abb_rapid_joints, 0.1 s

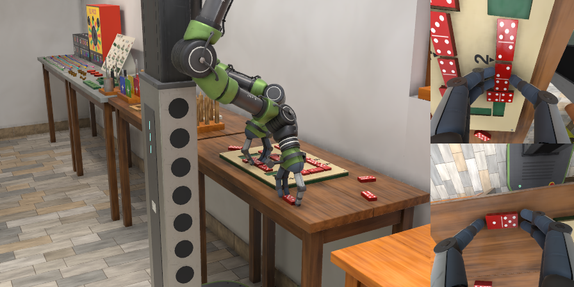R joints -3 -35 94 -44 -67 -69, 174 -286 817, 0 0 -100, -5 100 0, 63, tips 0 -40 145, 12 39 147, -12 39 147. L joints -43 -12 83 29 -99 46, 208 26 833, 0 0 -100, -100 -10 0, 23, tips 0 20 145, 12 -19 146, -12 -20 146. Torso joints 834. Base. Camera -585 -1649 1452, 34 90 -29, 93 -36 -2
T_ROB_R: MoveAbsJ [-3.3,-35.0,94.4,-44.2,-67.2,-69.1], vmax, fine, tool0;
T_ROB_R: g_MoveTo 62.6;
T_ROB_R: Set_thumb [0.0,-40.3,145.5];
T_ROB_R: Set_index [11.5,39.3,146.8];
T_ROB_R: Set_middle [-11.5,39.3,146.8];
T_ROB_L: MoveAbsJ [-43.4,-11.7,83.0,29.4,-98.9,46.5], vmax, fine, tool0;
T_ROB_L: g_MoveTo 22.6;
T_ROB_L: Set_thumb [0.0,20.2,145.1];
T_ROB_L: Set_index [11.5,-19.4,146.4];
T_ROB_L: Set_middle [-11.5,-19.5,146.2];
Set_torso [834.1];
Set_base [0.0,0.0,0.0];

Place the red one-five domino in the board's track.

T_ROB_R: MoveAbsJ [-3.3,-35.0,94.3,-44.2,-67.2,-69.1], vmax, fine, tool0;
T_ROB_R: g_MoveTo 58.5;
T_ROB_R: Set_thumb [0.0,-36.3,145.5];
T_ROB_R: Set_index [11.5,35.3,146.8];
T_ROB_R: Set_middle [-11.5,35.3,146.8];
T_ROB_L: MoveAbsJ [-43.4,-11.7,83.0,29.4,-98.8,46.5], vmax, fine, tool0;
T_ROB_L: g_MoveTo 8.0;
T_ROB_L: Set_thumb [0.0,14.2,143.1];
T_ROB_L: Set_index [11.5,-14.5,145.4];
T_ROB_L: Set_middle [-11.5,-14.5,145.2];
Set_base [-0.1,0.0,0.0];
